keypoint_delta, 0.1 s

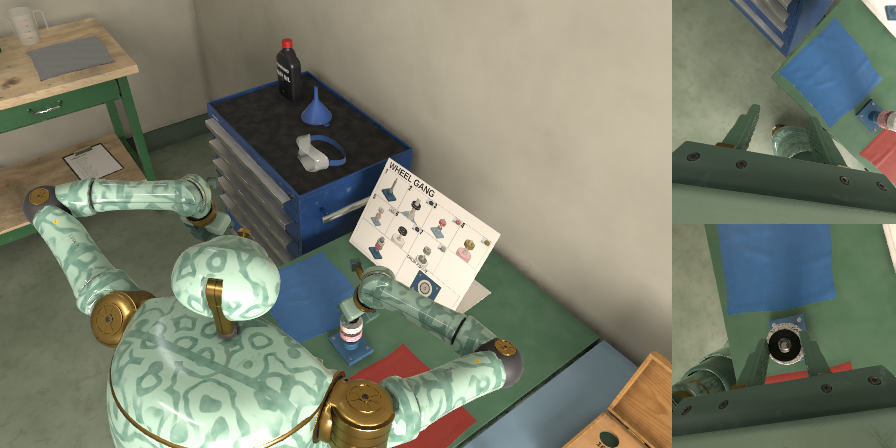R 42 1089 839, -25 90 35, 82 0 57, 39. L -285 951 960, 15 94 29, 91 -1 -43, 60. Base. Camera 2050, 0 68 73, 100 0 0

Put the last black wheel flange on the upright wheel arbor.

R500511500488501493513500510 L500500500 B500500500
